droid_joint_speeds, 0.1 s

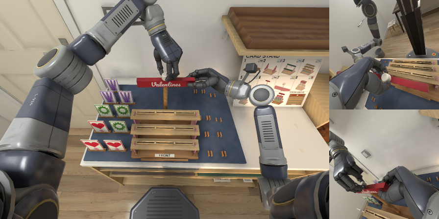R joints 58 31 -54 102 83 -61 34, 508 -99 305, -2 97 -26, 100 2 -1, 18, tips 15 31 124, 21 63 126, 4 64 125, -12 64 122, -27 66 109. L joints 3 92 -68 40 113 -111 -92, 508 -4 338, 0 -1 -100, 77 64 -1, 22, tips 17 -28 124, 24 -66 125, 6 -65 125, -10 -43 56, -22 -41 51. Torso joints 632. Base. Head 0 54. Camera 107 -1 683, 58 0 -82, 0 -100 0

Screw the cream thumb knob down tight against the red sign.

[0.01, -0.01, 0.00, 0.00, 0.01, -0.01, -0.02, 0.82, 0.000, 0.000, 0.000, 0.000, 0.000, 0.000, 0.000, 0.000, 0.000, 0.000, 0.000, 0.000, 0.000, 0.000, 0.000, 0.73, -0.22, 0.15, 1.21, -0.10, 1.13, 1.85, 0.72, 0.003, 0.017, 0.000, 0.003, -0.016, 0.000, 0.000, -0.011, 0.000, 0.000, 0.000, 0.000, 0.000, 0.000, 0.000, 0.003, 0.000, 0.000, 0.00, 0.00, 0.00]
